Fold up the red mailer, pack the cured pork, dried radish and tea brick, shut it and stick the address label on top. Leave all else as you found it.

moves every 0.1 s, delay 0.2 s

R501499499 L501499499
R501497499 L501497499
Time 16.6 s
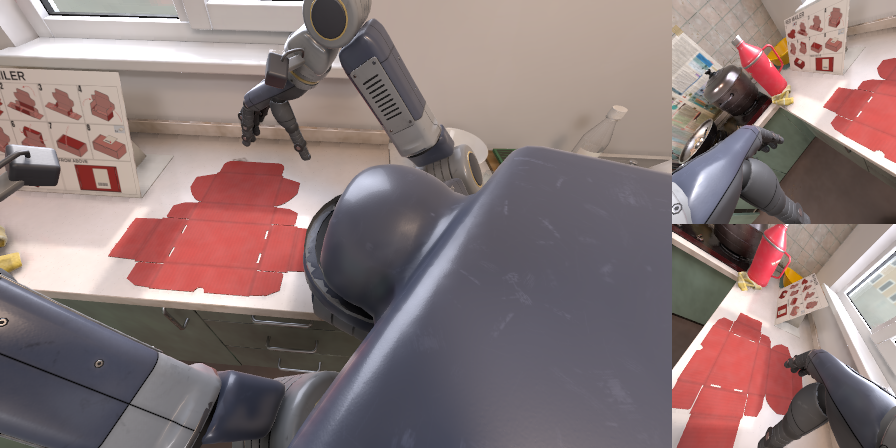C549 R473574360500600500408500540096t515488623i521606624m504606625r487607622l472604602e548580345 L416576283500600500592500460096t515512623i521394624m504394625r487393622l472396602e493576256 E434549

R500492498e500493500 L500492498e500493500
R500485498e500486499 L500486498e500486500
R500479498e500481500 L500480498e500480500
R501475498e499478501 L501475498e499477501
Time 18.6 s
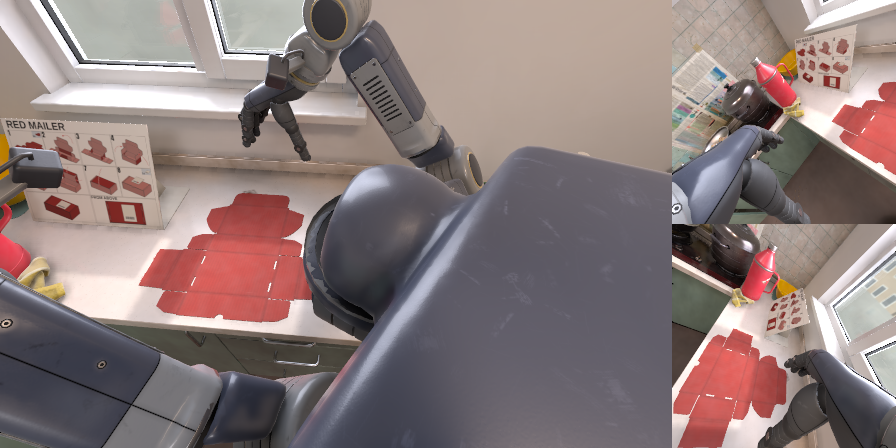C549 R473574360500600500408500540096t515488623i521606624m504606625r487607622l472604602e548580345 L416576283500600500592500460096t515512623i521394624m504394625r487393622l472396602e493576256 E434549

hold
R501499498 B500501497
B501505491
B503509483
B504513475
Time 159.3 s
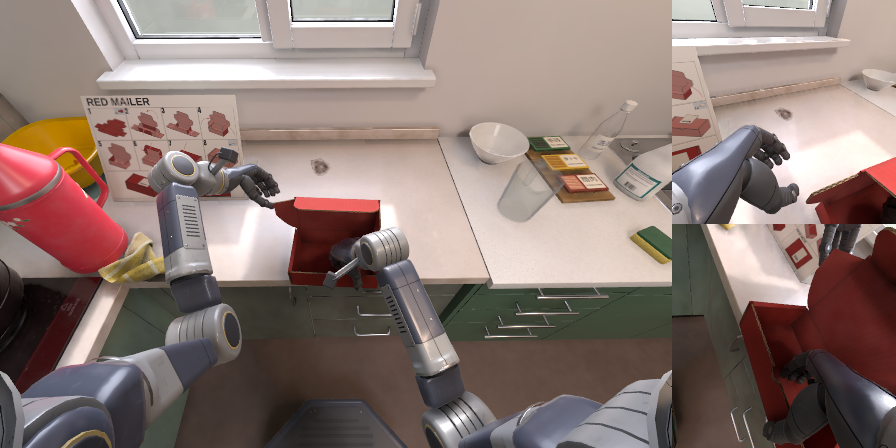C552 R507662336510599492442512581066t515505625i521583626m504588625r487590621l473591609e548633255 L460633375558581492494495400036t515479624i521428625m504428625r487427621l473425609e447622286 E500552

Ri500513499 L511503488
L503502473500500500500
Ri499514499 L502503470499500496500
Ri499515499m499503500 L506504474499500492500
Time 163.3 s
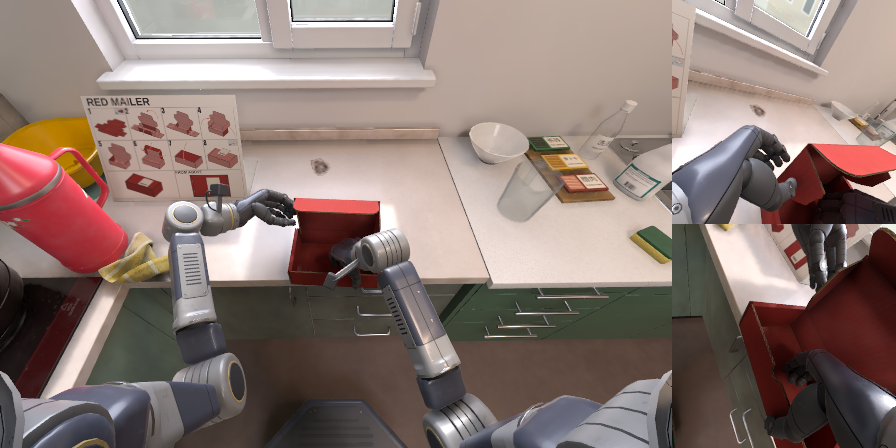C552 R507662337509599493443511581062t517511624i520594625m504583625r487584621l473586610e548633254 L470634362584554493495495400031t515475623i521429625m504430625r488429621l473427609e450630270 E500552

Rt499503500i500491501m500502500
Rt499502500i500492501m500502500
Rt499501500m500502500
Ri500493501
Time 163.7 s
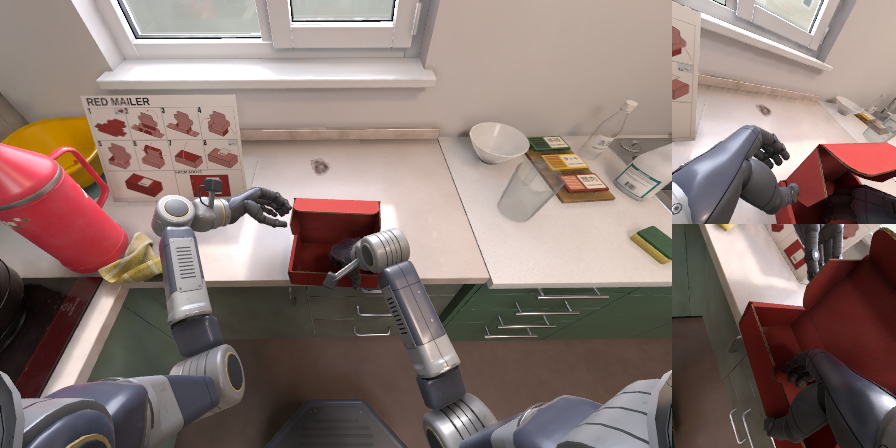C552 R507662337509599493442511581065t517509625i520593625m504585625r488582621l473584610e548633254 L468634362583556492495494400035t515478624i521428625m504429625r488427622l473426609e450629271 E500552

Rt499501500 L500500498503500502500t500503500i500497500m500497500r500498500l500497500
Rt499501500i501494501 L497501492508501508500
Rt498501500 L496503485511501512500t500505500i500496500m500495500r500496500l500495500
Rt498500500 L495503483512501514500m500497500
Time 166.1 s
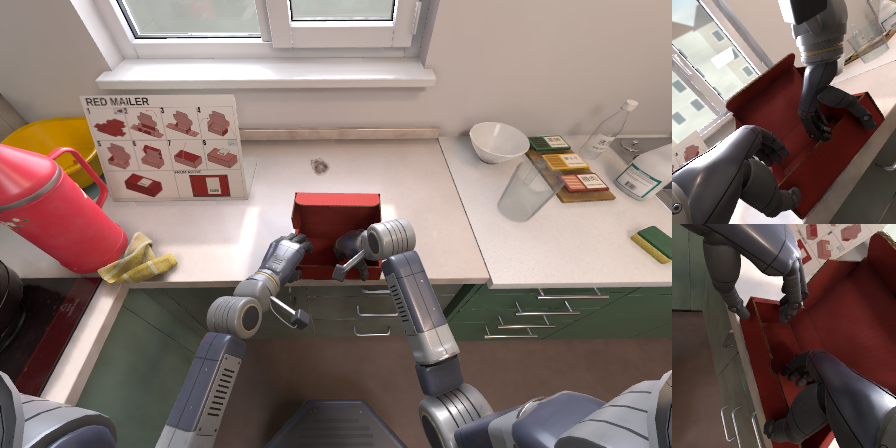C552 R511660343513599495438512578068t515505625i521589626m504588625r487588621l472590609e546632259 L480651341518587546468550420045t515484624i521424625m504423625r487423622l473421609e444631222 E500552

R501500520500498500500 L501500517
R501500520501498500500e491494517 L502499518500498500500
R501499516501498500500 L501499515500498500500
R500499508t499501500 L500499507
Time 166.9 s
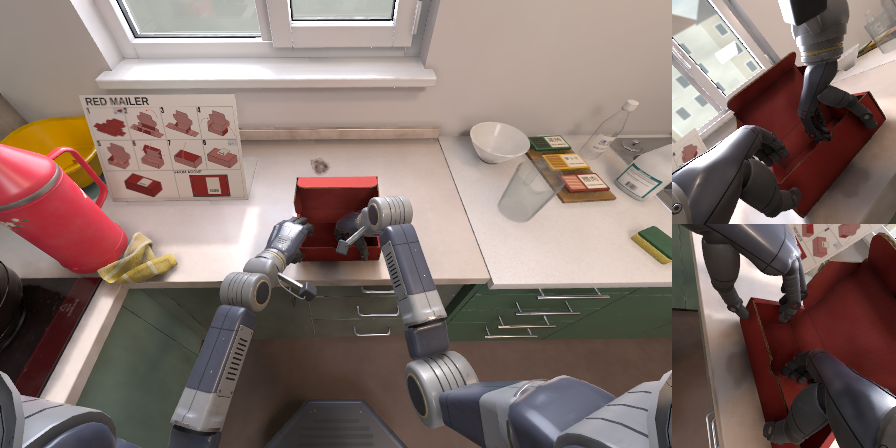C552 R511660355513599495435512575069t515505625i521589626m504589625r487589621l473591609e542629269 L480651352516587547471550418045t515484624i521424625m504423625r487423622l473421609e446633232 E500552

R500500498
R500499497 L500500498
hold
hold
R500500499
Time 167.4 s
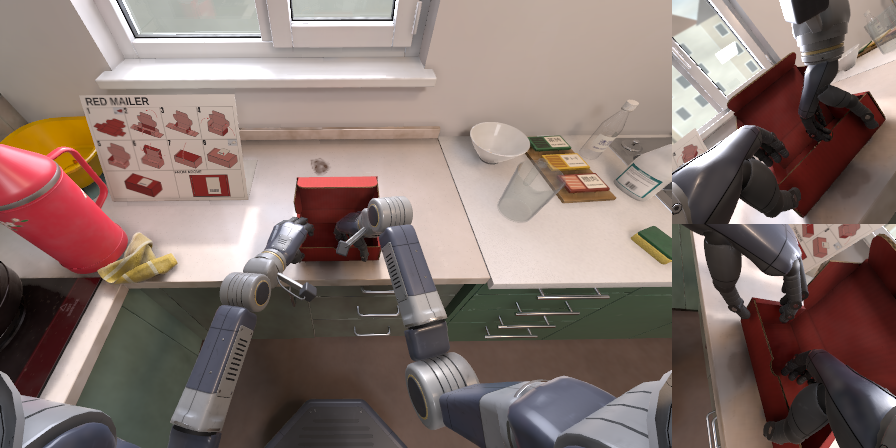C552 R511660354513599495435512575069t515505625i521589626m504589625r487589621l473591609e542629268 L480651351516587547471550418045t515484624i521424625m504423625r487423622l473421609e446633232 E500552

hold
R501495498499500500500 L501498497
R503484495497501500500 L501492490
R505474492496502500500 L500488484499499500500t500501500i500498500m500498500r500498500l500498500
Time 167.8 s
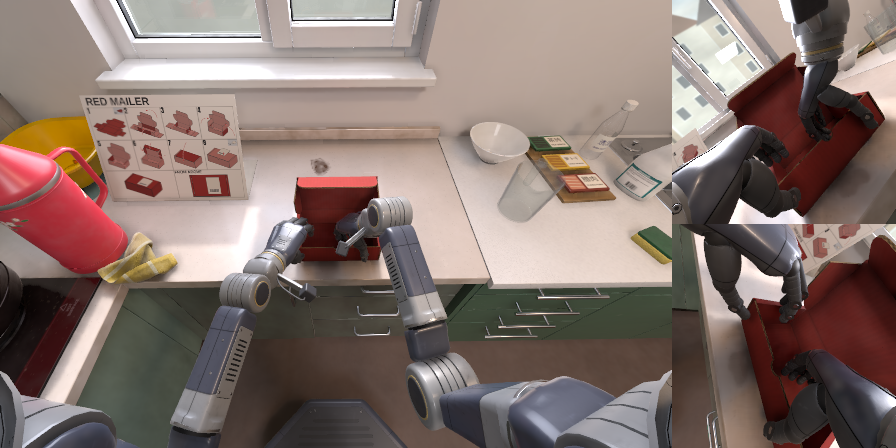C552 R511659354513599495435513575069t515505625i521589626m504589625r487589621l473591609e542629269 L480651351516587547471550418045t515484624i521424625m504423625r487423622l473421609e446633232 E500552

R505467489496502500500 L495488481497497501500
R507465485499503501500t500498500i500502500m500502500r500502500l500502499 L491490479494496502500t500504500i500496500m500496500r500496500l500496500
R512472476502505503500 L488491478492496502500
R516482468503507505500t500497500i500503500m500503500r500503500l499503499 L485492477491496503500t500505500i500495500m500495500r500495500l500497500
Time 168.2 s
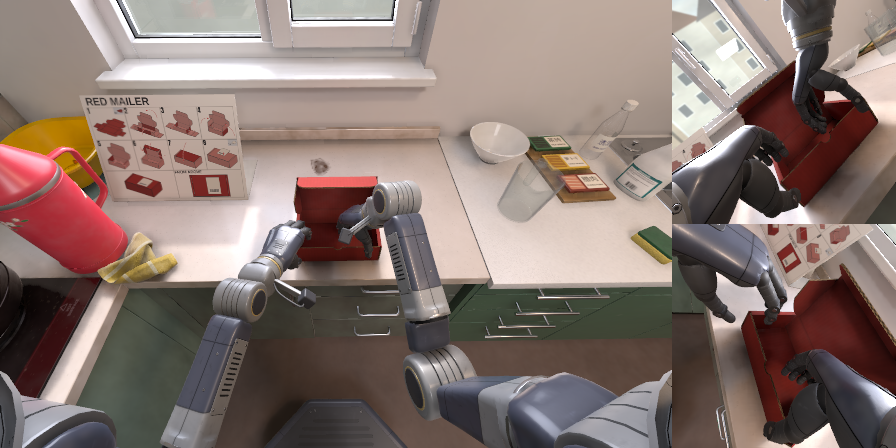C552 R513646349512599491437515577070t515504625i521589626m504590625r487590622l473591608e541628271 L478646343514589543474545415049t515485624i521421625m504421625r487420622l473418609e445632226 E500552

R518488462505510506500 L484492477490495503500l500497500
R516493466505509506500m500501500r500501500l499503499 L486493481491495503500
R509497482503505503500 L493497489
hold
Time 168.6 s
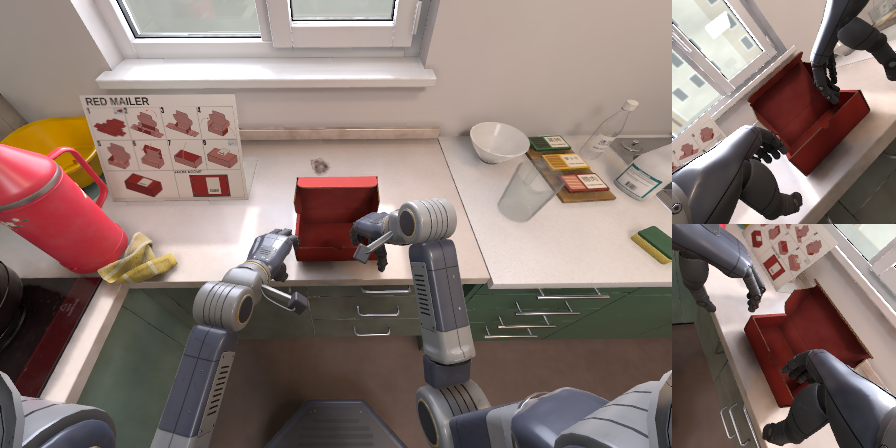C552 R520640335503600497447504585075t515502625i521592626m504592625r487593622l472594608e547633256 L471643334507595532479532408058t515490624i521417625m504416625r487416622l473414609e445631223 E500552

R500500500499500500500
hold
L500499499
hold
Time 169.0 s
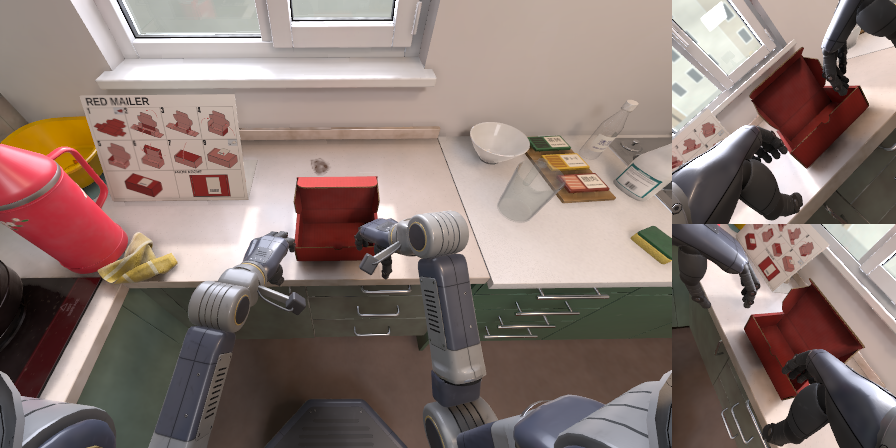C552 R521640334502600497448504585075t515502625i521592626m504592625r487593622l472594608e548633255 L471643333507595530479531407058t515490624i521417625m504416625r487416622l473414609e445631223 E500552

hold
L500499499
L500499499
hold
R500500499
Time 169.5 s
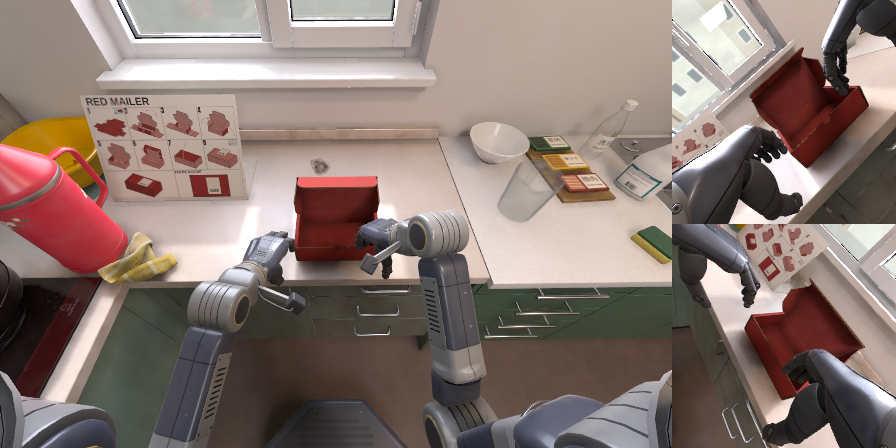C552 R521640334502600497448504585075t515502625i521592626m504592625r487593622l472594608e548633255 L471643333507595531479531407058t515490624i521417625m504416625r487416622l473414609e445631223 E500552

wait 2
B499498502
B498494505
B496488510
B493482514
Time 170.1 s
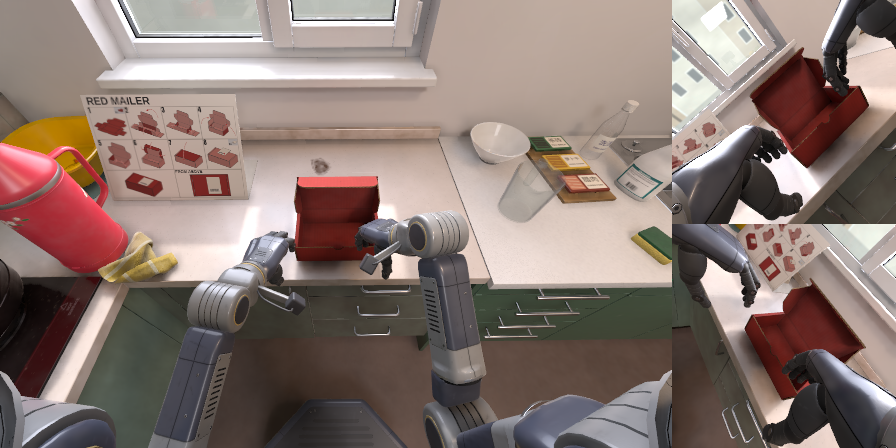C552 R521640334502600497448504585075t515502625i521592626m504592625r487593622l472594608e548633255 L471643333507595530479531407058t515490624i521417625m504416625r487416622l473414609e446631223 E500552

B491476518
B490471522
B488467527
B487462531
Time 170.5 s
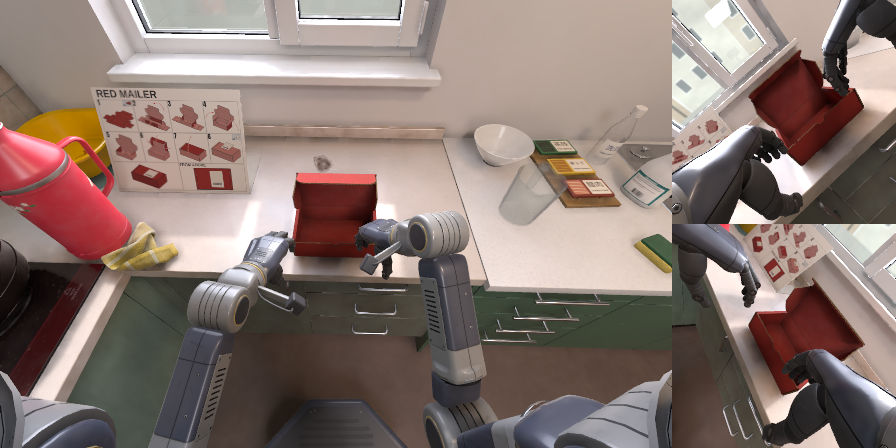C552 R521640334502600497448504585075t515502625i521592626m504592625r487593622l472594608e548633255 L471643333507595531479531407058t515490624i521417625m504416625r487416622l473414609e446631223 E500552

B486457534
B484453537
B482450541
B482446544
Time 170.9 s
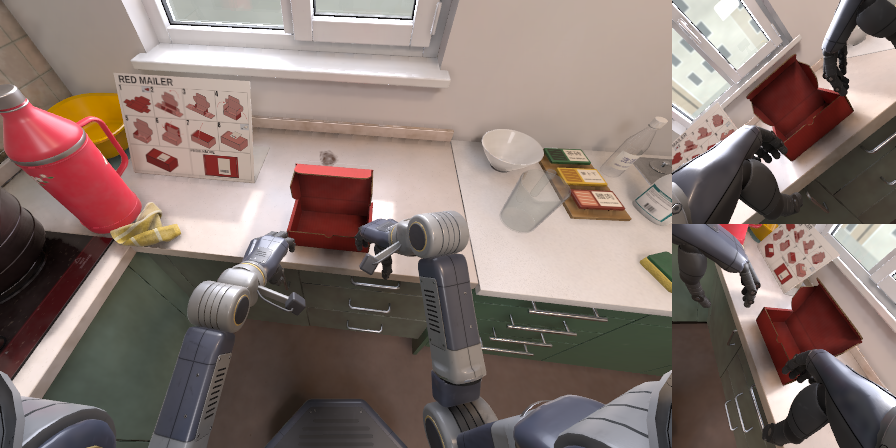C552 R521640334502600497448504585075t515502625i521592626m504592625r487593622l472594608e548633255 L471643333507595530479531407058t515490624i521417625m504416625r487416622l473414609e446631223 E500552

B481442546
B480439548
B479437550
B479435551
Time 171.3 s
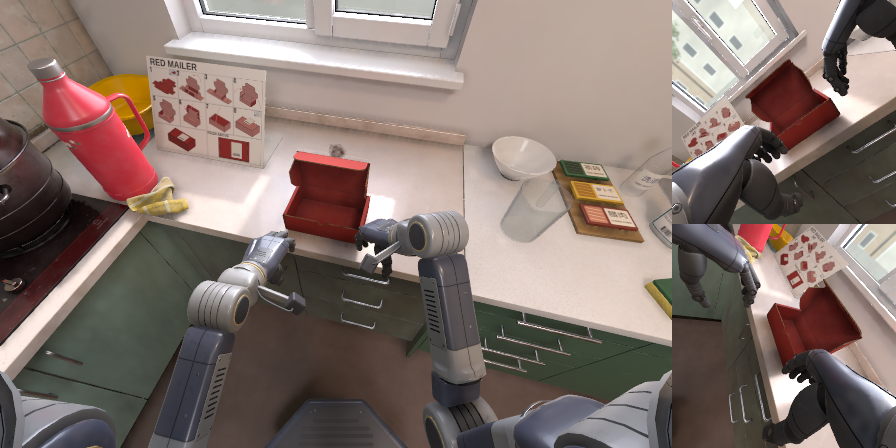C552 R521640334502600497448504585075t515502625i521592626m504592625r487593622l472594608e548633255 L471643333507595531479531407058t515490624i521417625m504416625r487416622l473414609e446631223 E500552

B479434553
B478433554
B478432554
B478431554
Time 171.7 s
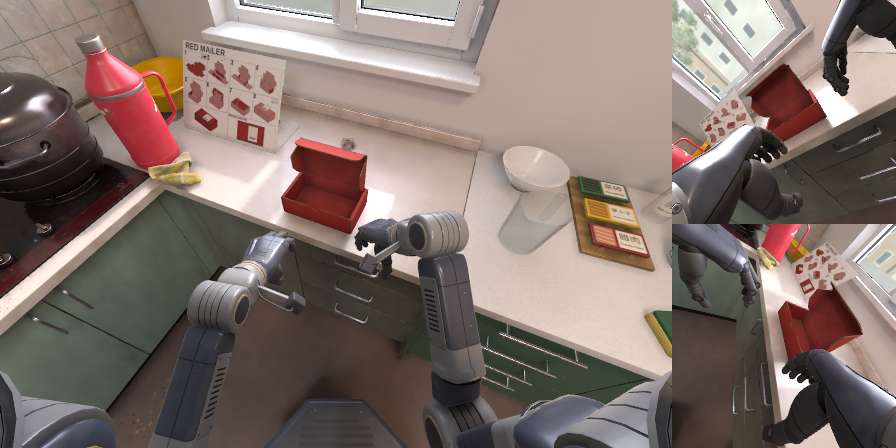C552 R521640334502600497448504585075t515502625i521592626m504592625r487593622l472594608e548633255 L471643333507595531479531407058t515490624i521417625m504416625r487416622l473414609e445631223 E500552

B478431555
B478432554
B478434553
B479436551
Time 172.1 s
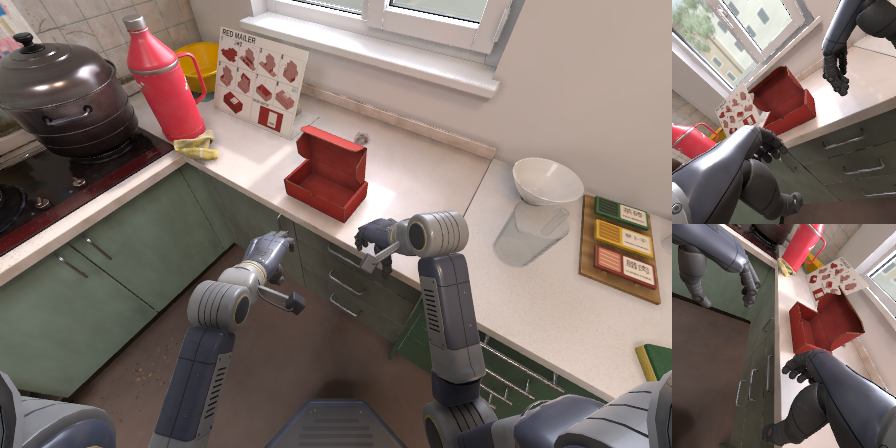C552 R521640335502600497448504585075t515502625i521592626m504592625r487593622l472594608e547633255 L471643333507595531479531407058t515490624i521417625m504416625r487416622l473414609e445631223 E500552

B480438550
B480440548
B481443546
B482446543
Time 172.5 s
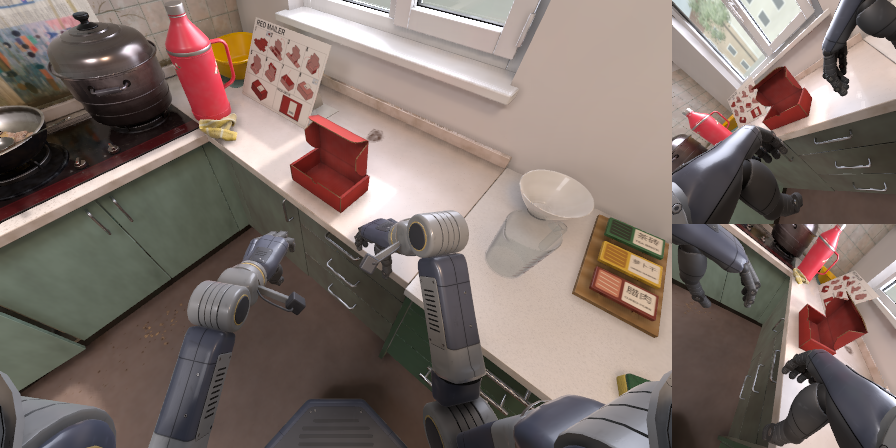C552 R521640335502600497448504585075t515502625i521592626m504592625r487593622l472594608e547633255 L471643333507595531479531407058t515490624i521417625m504416625r487416622l473414609e445631223 E500552

B483450540
B484454537
B485458533
B487462529
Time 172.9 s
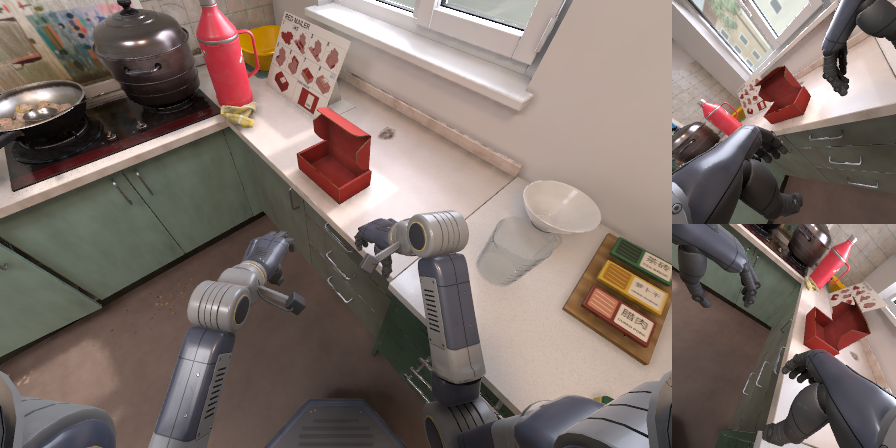C552 R521640335502600497448504585075t515502625i521592626m504592625r487593622l472594608e547633255 L471643333507595531479531407058t515490624i521417625m504416625r487416622l473414609e445631223 E500552

B489467526
B490473522
B492478518
B494483514
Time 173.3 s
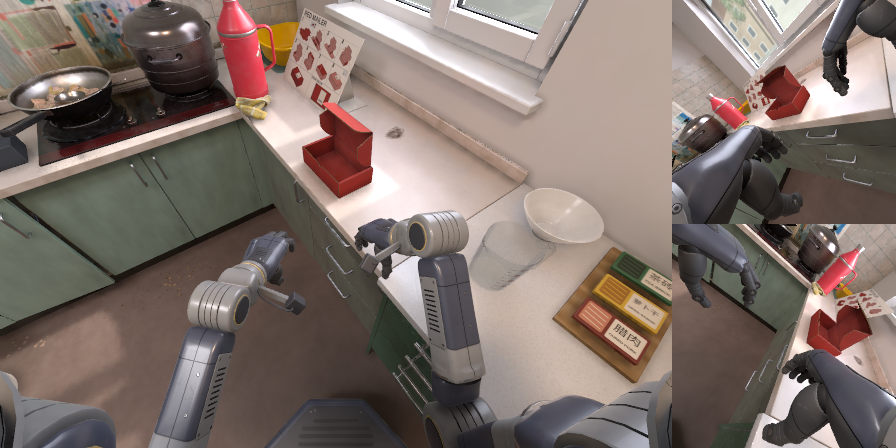C552 R520640334502600497448504585075t515502625i521592626m504592625r487593622l472594608e547633255 L471643333507595531479531407058t515490624i521417625m504416625r487416622l473414609e444631223 E500552

B496489510
B497495505
hold
R498499499
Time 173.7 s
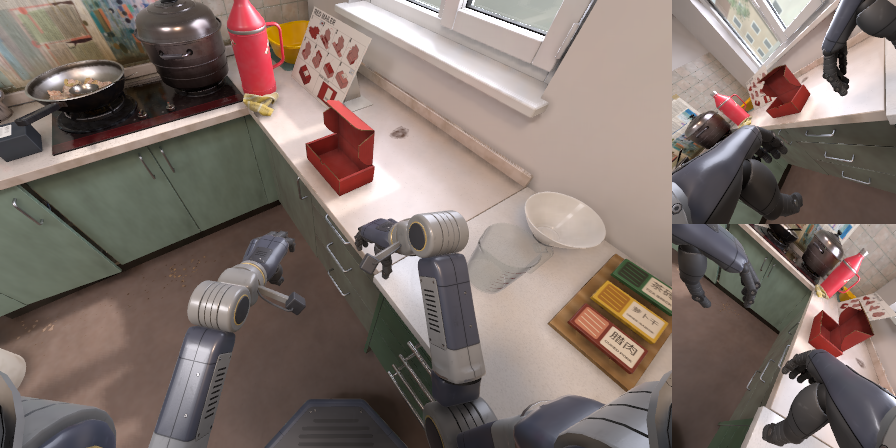C552 R520640334502600497448504585075t515502625i521592626m504592625r487593622l472594608e547633255 L471643333507595531479531407058t515490624i521417625m504416625r487416622l473414609e445631223 E500552

hold
hold
hold
E498500
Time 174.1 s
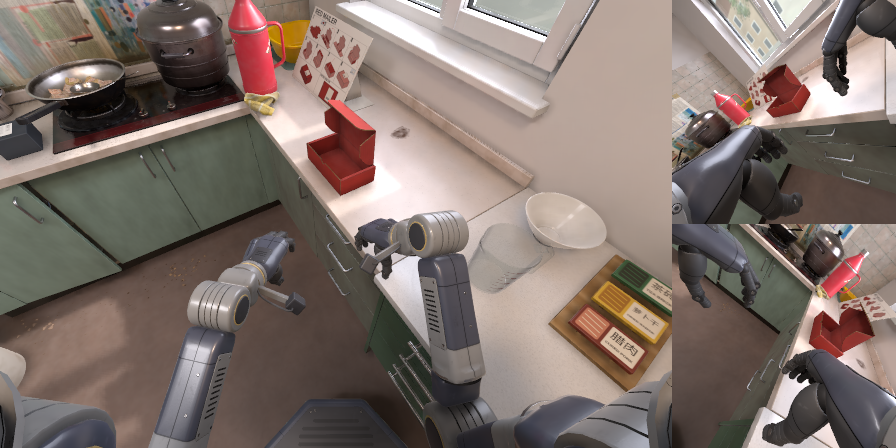C552 R521640334502600497448504585075t515502625i521592626m504592625r487593622l472594608e548633255 L471643333507595531479531407058t515490624i521417625m504416625r487416622l473414609e445631223 E500552

E481499
E452497
E420495
E401494
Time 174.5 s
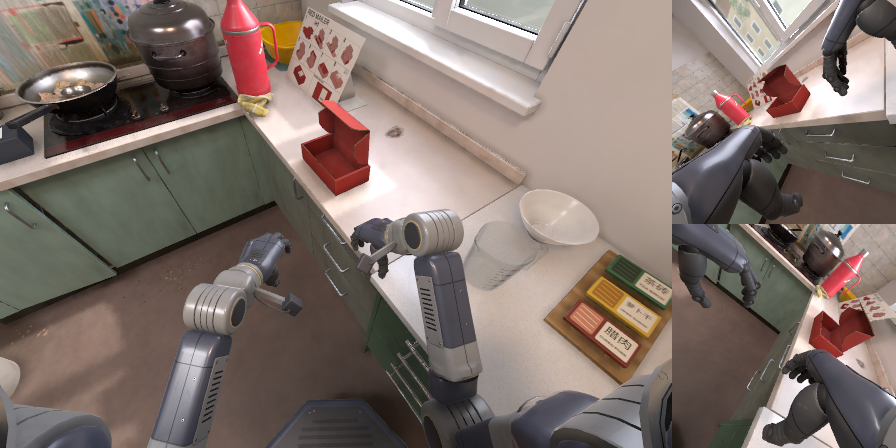C552 R513640335502600497442504581075t515502625i521592626m504592625r487593622l472594608e546633258 L463643330504595531486531406058t515490624i521417625m504416625r487416622l473414609e446631219 E496552

E401494
E422495
hold
hold
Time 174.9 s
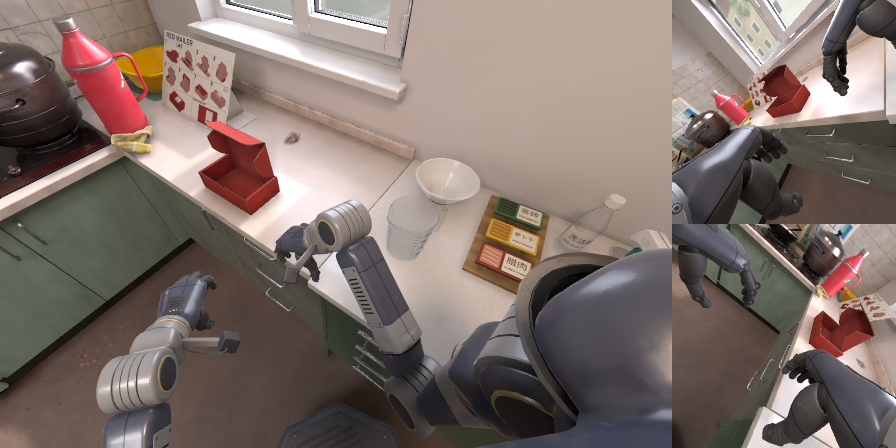C550 R471640331503600498414504551075t515502625i521592626m504592625r487593622l472594608e531634274 L427643307492595530524531408058t515490624i521417625m504416625r487416622l473414609e456632198 E472550

hold
hold
hold
hold
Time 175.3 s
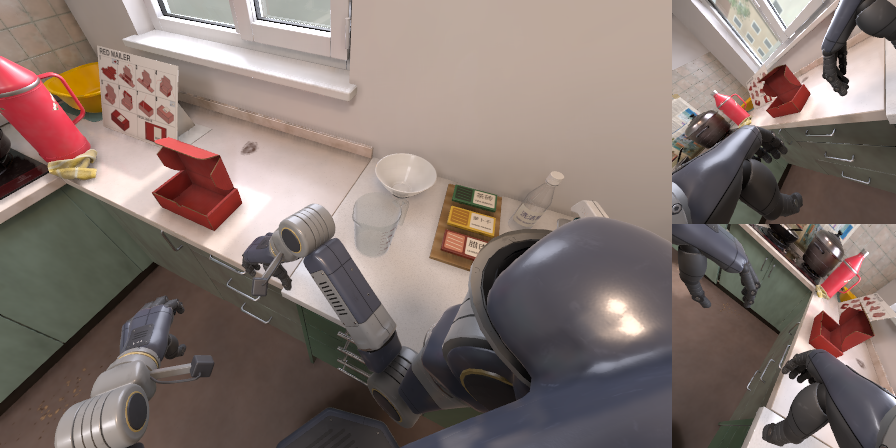C550 R464641329504600498411504545075t515502625i521592626m504592625r487593622l472594608e528634276 L422643301490595529531531410058t515490624i521417625m504416625r487416622l473414609e458632195 E468550

hold
R513490516500506500500t500497500i500503500m500503500r500503500l500502499
R526481533500511500500t500495500i500505500m500505500r500505500l500504498
R530478540501513500500
R530479540501513500500
R530479539500513500500r500501500
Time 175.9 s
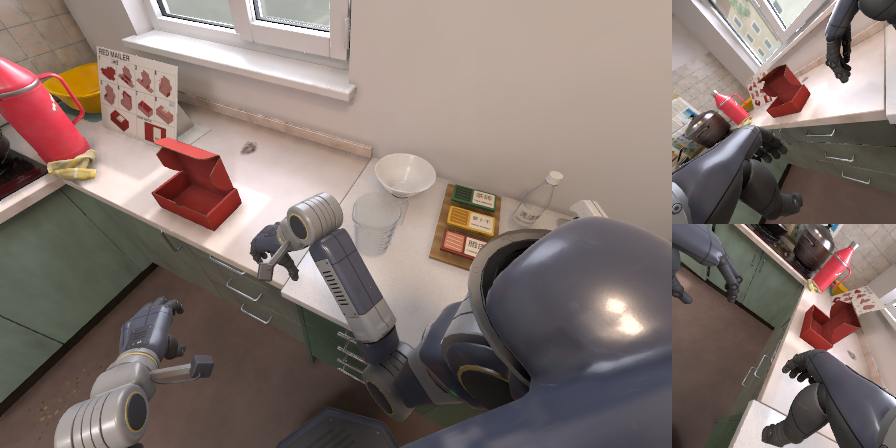C550 R471635339503600498416504554083t515498625i521596626m504596625r487596622l473594607e524632281 L422643301490595530531531410058t515490624i521417625m504416625r487416622l473414609e458632195 E468550

R530479538500513500500
R532481537501513500500
R535484536501513500500
R538486534501513500500
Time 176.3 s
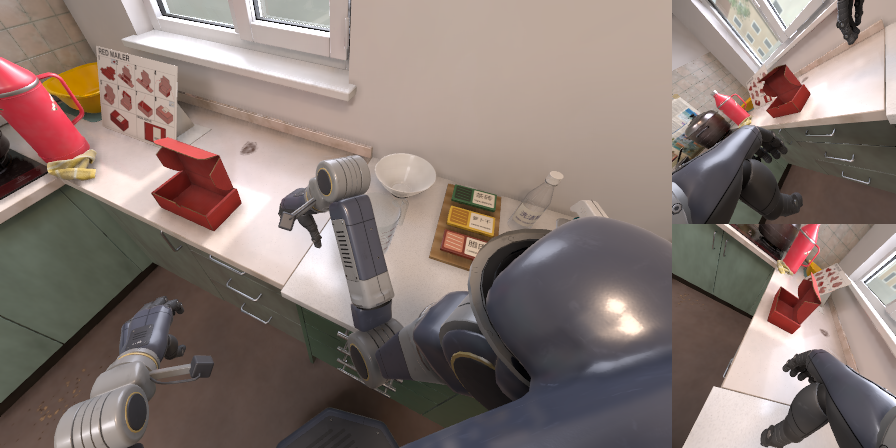C550 R484626356503600498429503570085t515497625i521597626m504597625r487598622l473595607e518628292 L422643301490595530531531410058t515490624i521417625m504416625r487416622l473414609e458632194 E468550

R539487533501513500500
R539487533501512500500
R540488533501512500500
R543493530501513500500
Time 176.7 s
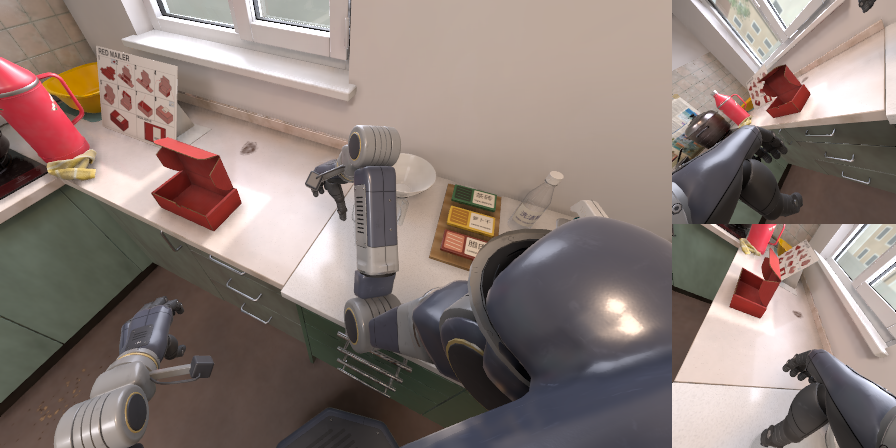C550 R500620372502600498444503583085t515497625i521597626m504597625r487598622l473595607e517623303 L422643301490595530531531410058t515490624i521417625m504416625r487416622l473414609e458632194 E468550

R545497527501513500500
R546498525501513500500
R547499523501513500500e507491516
R547501522501513499500
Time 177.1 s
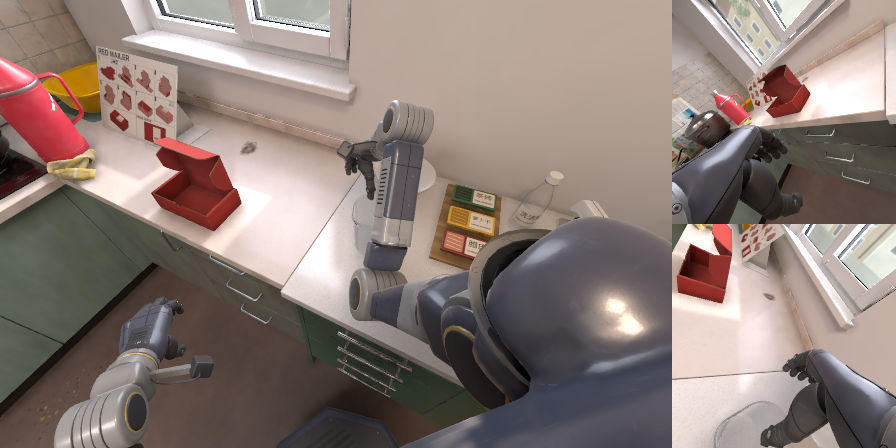C550 R519618386501600498461502592085t515497625i521597626m504597625r487598622l473595607e521619312 L422643301490595530531531410058t515490624i521417625m504416625r487416622l473414609e458632194 E468550

R548502521501513499500
R549506518501513500500
R550510514501513500500
R549512511501513500500
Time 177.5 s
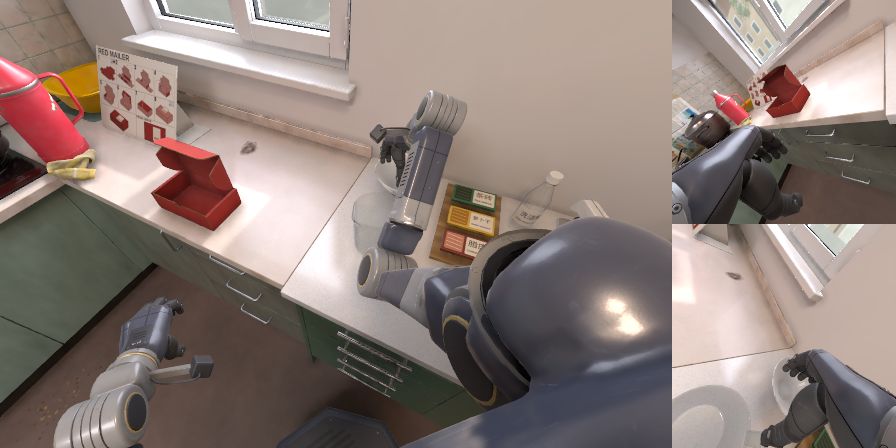C550 R541619396501600499480501598085t515497625i521597626m504597625r487598622l473595607e526615318 L422643301490595529531531410058t515490624i521417625m504416625r487416622l473414609e458632194 E468550

R549511511501513500500
R550512510501513500500
R549514508501513499500
R549517504501513499500
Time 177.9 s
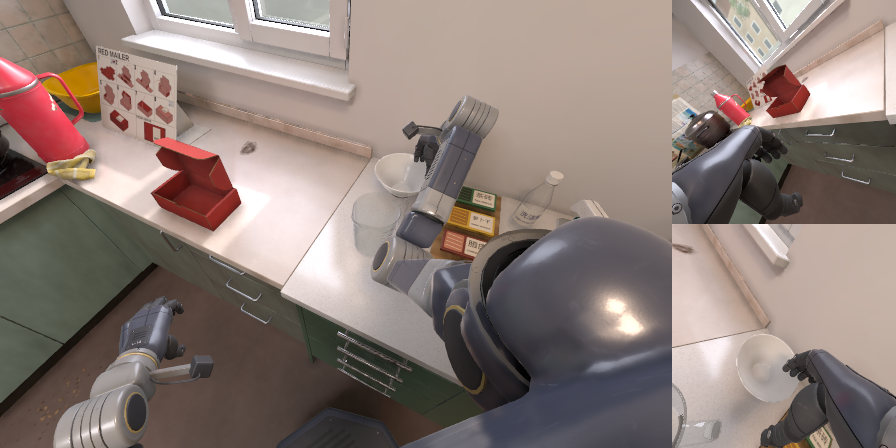C550 R563624402500600499500501600085t515497625i521597626m504597625r487598622l473595607e533613322 L422643301490595530531531410058t515490624i521417625m504416625r487416622l473414609e458632194 E468550

R548520502501513500500
R548521500501513500500
R548520500501513499500
R548520500501513499500
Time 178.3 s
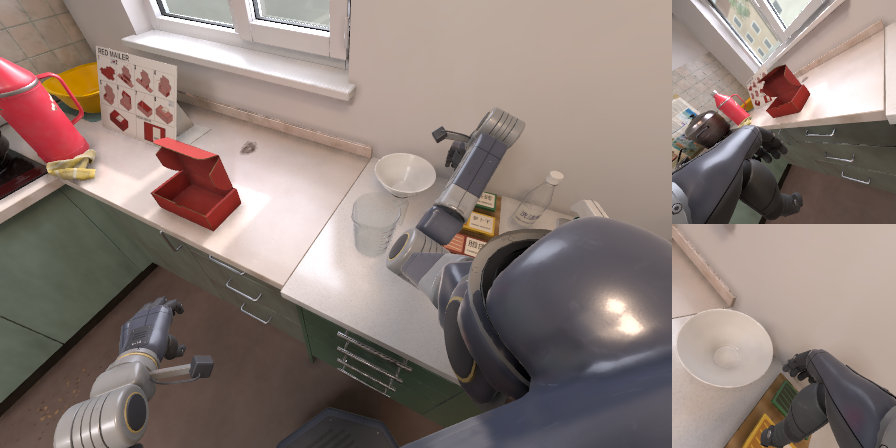C550 R585633404499600499520501598085t515497625i521597626m504597625r487598622l473595607e541612323 L422643301490595529531531410058t515490624i521417625m504416625r487416622l473414609e458632194 E468550

R545519500501512500500
R527511500501508500500
hold
hold
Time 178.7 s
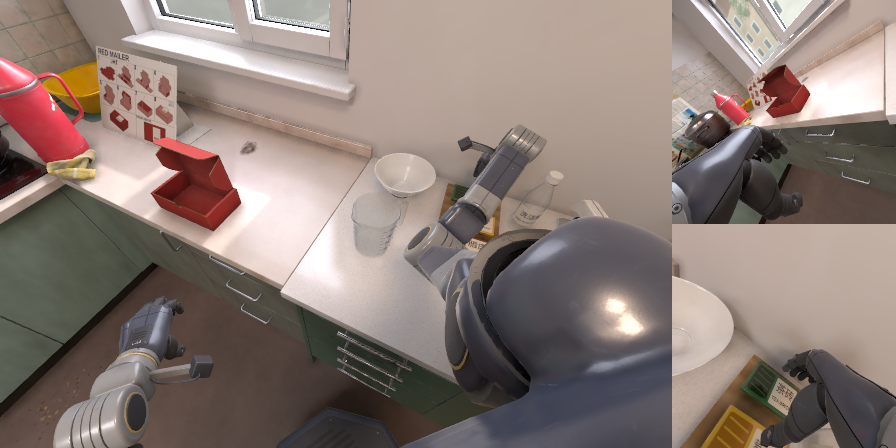C550 R605642405499600500538501593085t515497625i521597626m504597625r487598622l473595607e548609325 L422643301490595529531531410058t515490624i521417625m504416625r487416622l473414609e458632194 E468550

R498499499
R500501500
R503513508
R505525516
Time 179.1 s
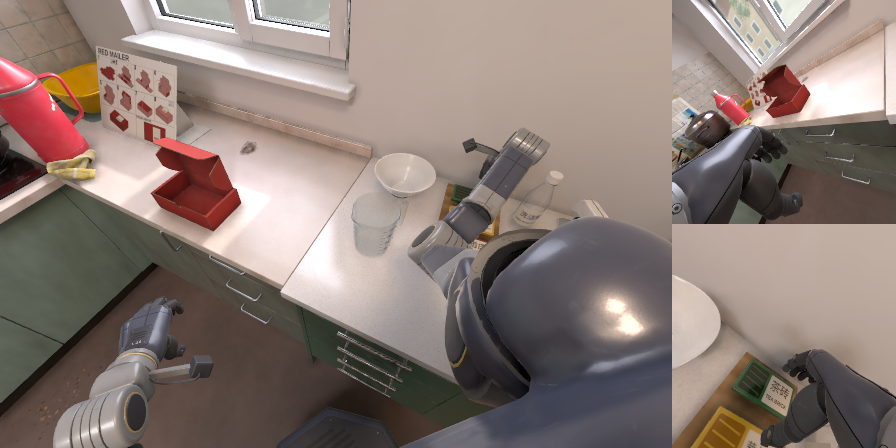C550 R606642405500600500539500592085t515497625i521597626m504597625r487598622l473595607e548610324 L422643301490595529531531410058t515490624i521417625m504416625r487416622l473414609e458632194 E468550

R505528516500501499500
R504526512
R503522506
R501517501
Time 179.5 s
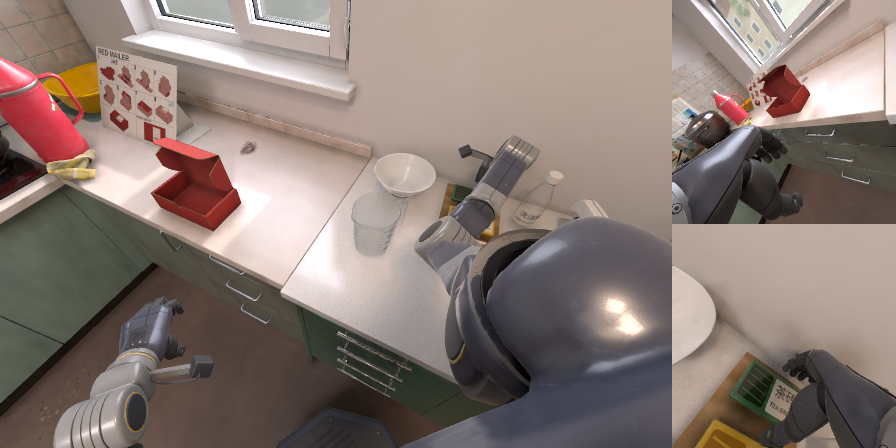C550 R607653412500600500540500592085t515497625i521597626m504597625r487598622l473595607e552607326 L422643301490595529531531410058t515490624i521417625m504416625r487416622l473414609e458632194 E468550

R500509499
R500503499500500500500
hold
Rt500503500i500497500m500495500r500496500l500495502
